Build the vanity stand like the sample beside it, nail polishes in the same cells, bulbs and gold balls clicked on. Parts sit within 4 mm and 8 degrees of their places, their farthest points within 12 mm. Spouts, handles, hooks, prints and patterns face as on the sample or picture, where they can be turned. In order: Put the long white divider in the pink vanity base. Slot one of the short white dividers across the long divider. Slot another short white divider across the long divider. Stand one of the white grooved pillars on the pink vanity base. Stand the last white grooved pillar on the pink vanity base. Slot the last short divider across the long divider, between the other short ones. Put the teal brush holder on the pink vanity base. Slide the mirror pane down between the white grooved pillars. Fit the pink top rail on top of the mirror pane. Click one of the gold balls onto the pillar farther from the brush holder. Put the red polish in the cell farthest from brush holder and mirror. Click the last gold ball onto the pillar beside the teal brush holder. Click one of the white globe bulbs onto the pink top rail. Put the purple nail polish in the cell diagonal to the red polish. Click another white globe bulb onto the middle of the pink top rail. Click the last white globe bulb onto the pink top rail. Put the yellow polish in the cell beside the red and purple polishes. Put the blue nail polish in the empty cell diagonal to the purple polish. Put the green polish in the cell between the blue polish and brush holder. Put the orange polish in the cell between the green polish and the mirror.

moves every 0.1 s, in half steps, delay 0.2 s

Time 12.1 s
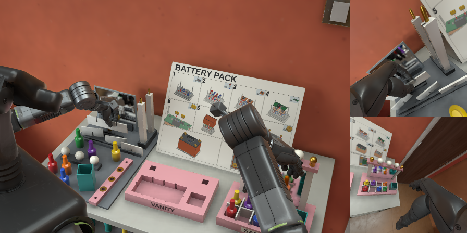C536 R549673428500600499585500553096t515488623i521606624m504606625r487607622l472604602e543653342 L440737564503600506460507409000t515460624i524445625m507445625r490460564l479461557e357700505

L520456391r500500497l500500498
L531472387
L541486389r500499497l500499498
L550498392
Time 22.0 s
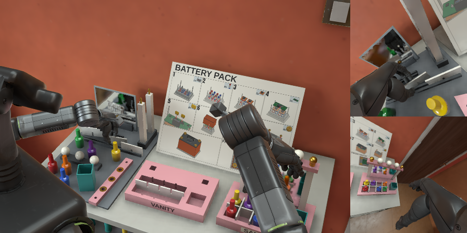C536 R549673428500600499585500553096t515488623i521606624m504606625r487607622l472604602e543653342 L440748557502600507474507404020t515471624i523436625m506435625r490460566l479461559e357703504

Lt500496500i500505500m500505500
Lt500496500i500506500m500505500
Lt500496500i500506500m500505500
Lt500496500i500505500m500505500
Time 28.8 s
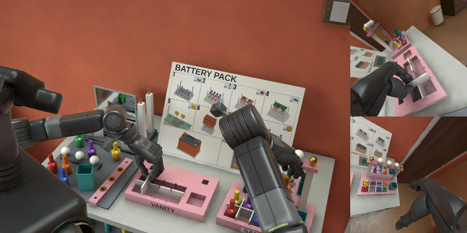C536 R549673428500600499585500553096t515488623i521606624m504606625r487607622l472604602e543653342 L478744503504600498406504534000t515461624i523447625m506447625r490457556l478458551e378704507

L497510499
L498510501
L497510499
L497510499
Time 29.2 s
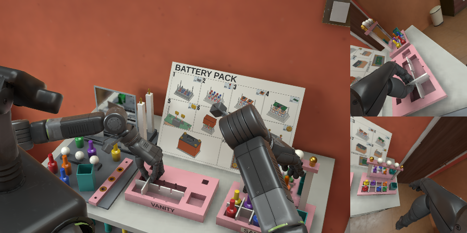C536 R549673428500600499585500553096t515488623i521606624m504606625r487607622l472604602e543653342 L478746503503600498406504534000t515461624i524447626m506447625r490457556l478458551e378705506

hold
hold
hold
Lt501494498i499503499m500503499
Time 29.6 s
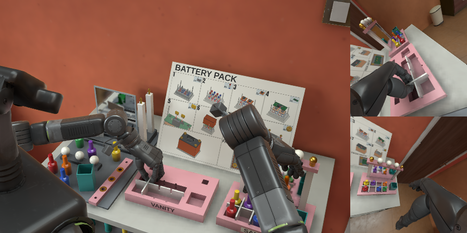C536 R549673428500600499585500553096t515488623i521606624m504606625r487607622l472604602e543652342 L478748503503600498406504534000t515461624i524447626m506447625r490457556l478458551e378706506

Lt501500500i500501500m500501500
Lt500501500i500499500m500499500
Lt500501500i500498500m500498500
Lt500502500i500497500m500497500
Lt500503500i500497500m500497500
Lt500506500i500492500m500494500r500501504l500501501
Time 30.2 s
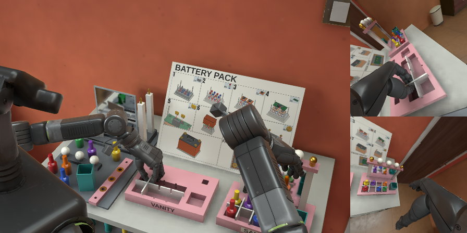C536 R549673428500600499585500553096t515488623i521606624m504606625r487607622l472604602e543653342 L478748503503600498406504534003t515463624i524446626m506445625r490457556l478458551e378706506

Lt500504500l501502505
Li500495500m500496500r500502507l500501504
Ll500501503
L500488500r500500503l500500502
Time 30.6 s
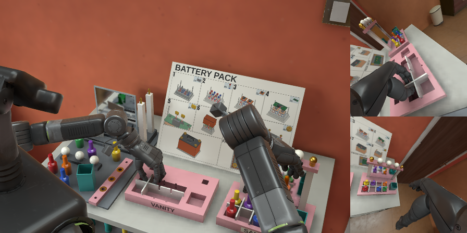C536 R549673428500600499585500553096t515488623i521606624m504606625r487607622l472604602e543653342 L478748503503600498406504534015t515468624i524438626m506439625r490458560l479460554e378706506

L498468501r500500502e500484511
L495452504499492498500t500503500i500498500m500497500r500500502l500500502e492478513
L487448511499480498500
L480452520500470500500r500501501l500500502
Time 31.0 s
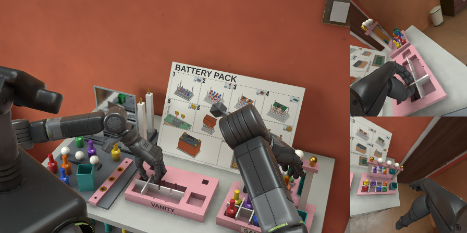C536 R549673428500600499585500553096t515488623i521606624m504606625r487607622l472604602e543653342 L478746503503600498406504534016t515468624i524437626m506438625r490459564l478460557e378705507

L470458528500464500500
L462466537500460500500r500500501l501500501
L456472544500460500500
L451476552500460500500l501501501
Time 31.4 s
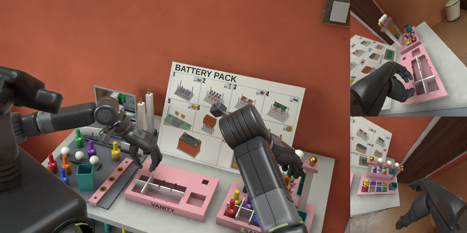C536 R549673428500600499585500553096t515488623i521606624m504606625r487607622l472604602e543653342 L474736507504600498401504516021t514471624i524436626m506435625r490460566l478460559e372701509

L446478556501460497500
L442482562501460497500
L438484565500460500500
L436488570500460500500
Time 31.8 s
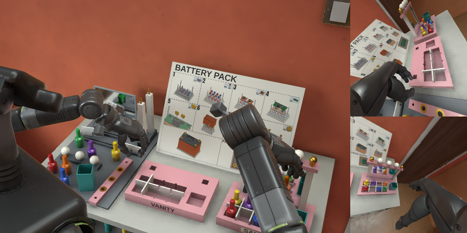C536 R549673428500600499585500553096t515488623i521606624m504606625r487607622l472604602e543653342 L465731517505600500401505488021t515471624i524435626m506435625r490460566l479461560e362697508

L432490571500460500500
L429492575502460499500
L431494574502460499500
L431498574503460501500
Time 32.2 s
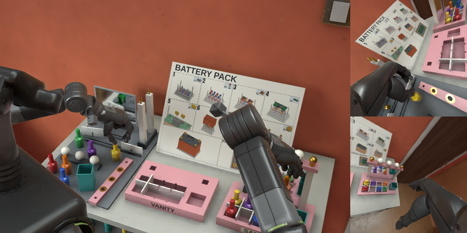C536 R549673428500600499585500553096t515488623i521606624m504606625r487607622l472604602e543653342 L452729531506600501408506461021t515471624i524435626m506435625r490460566l479461560e351692507

L433500573501460502500
L436502570500460500500
L437502567502460499500
L440506562502460499500
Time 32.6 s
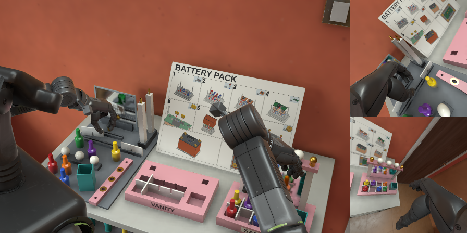C536 R549673428500600499585500553096t515488623i521606624m504606625r487607622l472604602e543653342 L437729548505600503425506434021t515471624i524435626m506435625r490460566l479461560e342687504

L445508558502460499500
L451512554501460502500e496492499
L456514548501460502500e503500501
L464518541503460501500
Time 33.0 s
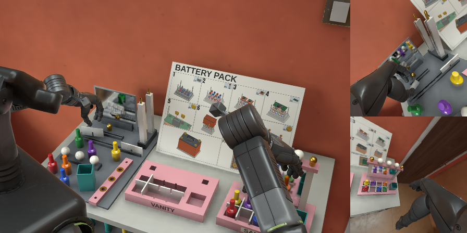C536 R549673428500600499585500553096t515488623i521606624m504606625r487607622l472604602e543653342 L425731561504600505447507416021t515471624i524435626m506435625r490460566l479461560e339684503

L471526532502460499500
L478532523502466499500
L486538514500476500500
L493532505501488502500
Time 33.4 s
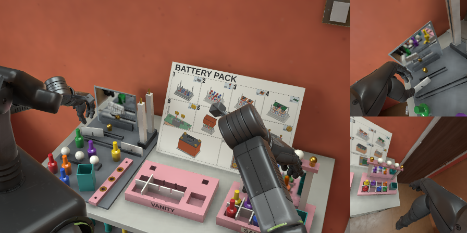C536 R549673428500600499585500553096t515488623i521606624m504606625r487607622l472604602e543653342 L418735569503600507472507404021t515471624i524435626m506435625r490460566l479461560e340686503

L498516501
L499502498
hold
hold
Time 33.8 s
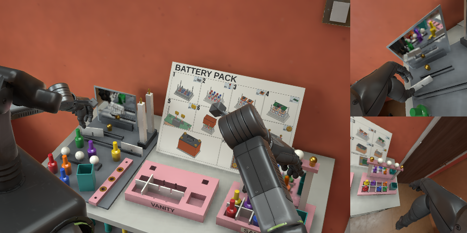C536 R549673428500600499585500553096t515488623i521606624m504606625r487607622l472604602e543653342 L416741571501600507480507402021t515471624i524435626m506435625r490460566l479461560e342689503

hold
hold
hold
L502496499
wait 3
L499512498
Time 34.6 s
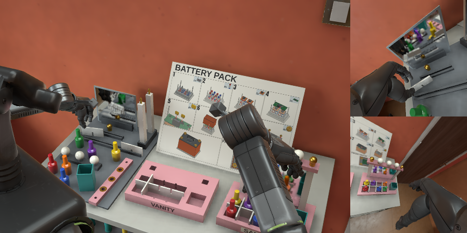C536 R549673428500600499585500553096t515488623i521606624m504606625r487607622l472604602e543653342 L416740571501600507479507402021t515471624i524435626m506435625r490460566l479461560e342689503

L499528498500498500500
L499536498
L499532498
L499520498
hold
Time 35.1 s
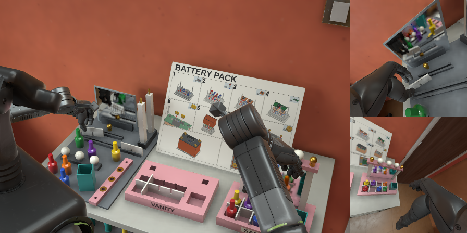C536 R549673428500600499585500553096t515488623i521606624m504606625r487607622l472604602e543653342 L416744571501600507480507402021t515471624i524435626m506435625r490460566l479461560e343691503

hold
Lt500498500i500504500m500503500
Lt500496500i500506500m500505500
Lt500496500i500506499
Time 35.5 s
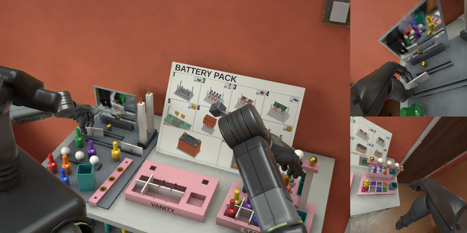C536 R549673428500600499585500553096t515488623i521606624m504606625r487607622l472604602e543653342 L416748571501600507480507402021t515471624i524436626m506435625r490460566l479461560e343692502

Lt500496500i500507499m500505500
Lt500496500i500506500m500505500
Lt500496500m500505500
Lt500496500i500505500m500505500
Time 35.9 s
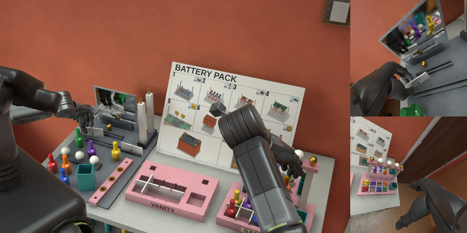C536 R549673428500600499585500553096t515488623i521606624m504606625r487607622l472604602e543653342 L416748571501600507480507402009t515467624i524444625m506441625r490460566l479461560e343692502

Lt500496500m500505500
Lt500498500m500505500
Lt501495499i499502499m500501499r500500499l500500499
Lt501490496i498504498m500502497r500500497l500500498
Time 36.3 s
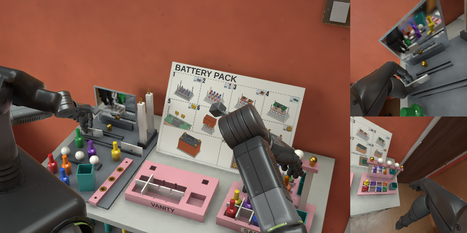C536 R549673428500600499585500553096t515488623i521606624m504606625r487607622l472604602e543653342 L416748571501600507480507402001t515464625i524448626m506447626r490460566l479461560e343692502

Lt502486495i498506498m500504497l501500497
L499494498m500505497r500500497
L499478498i498508497m499506497r500500497l501500497
L501458497500502500500r500500497
